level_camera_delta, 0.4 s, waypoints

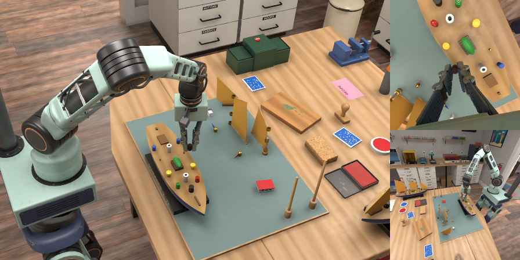R 14 1104 1100, 0 100 0, -100 0 -6, 14. Base. Camera 1254, 2 69 73, 100 -3 0

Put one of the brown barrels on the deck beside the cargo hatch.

R483521516500500500486
